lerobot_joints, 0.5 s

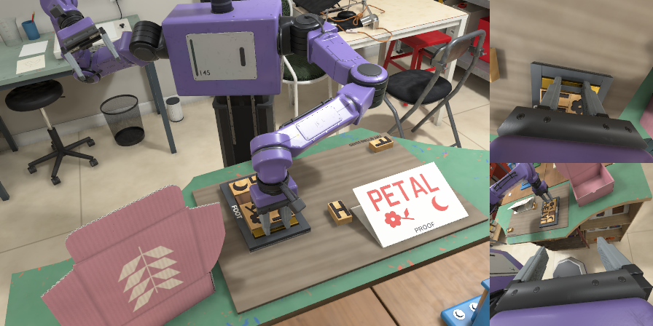R joints 153 120 83 142 -16 -115 -131, 293 -299 319, 50 55 -66, 58 -79 -22, 94. L joints 81 36 96 79 -62 -109 -74, 583 187 43, 0 0 -100, 47 -88 0, 39. Torso joints 726. Base. Camera 1216 276 738, -77 -17 -62, -15 98 -10
{"right_j1.pos": 152.7, "right_j2.pos": 119.5, "right_j3.pos": 83.3, "right_j4.pos": 141.7, "right_j5.pos": -16.4, "right_j6.pos": -115.2, "right_j7.pos": -131.0, "right_grip.pos": 100, "left_j1.pos": 81.3, "left_j2.pos": 36.1, "left_j3.pos": 96.1, "left_j4.pos": 79.2, "left_j5.pos": -62.0, "left_j6.pos": -109.0, "left_j7.pos": -74.1, "left_grip.pos": 42, "t1.pos": 726.1, "forward.pos": 0.0, "left.pos": 0.0, "turn_left.pos": 0.0}

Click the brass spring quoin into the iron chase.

{"right_j1.pos": 152.7, "right_j2.pos": 119.6, "right_j3.pos": 83.5, "right_j4.pos": 141.7, "right_j5.pos": -16.2, "right_j6.pos": -115.4, "right_j7.pos": -130.9, "right_grip.pos": 100, "left_j1.pos": 82.1, "left_j2.pos": 36.3, "left_j3.pos": 95.8, "left_j4.pos": 79.7, "left_j5.pos": -61.0, "left_j6.pos": -109.5, "left_j7.pos": -73.6, "left_grip.pos": 31, "t1.pos": 726.4, "forward.pos": 0.0, "left.pos": 0.0, "turn_left.pos": 0.0}
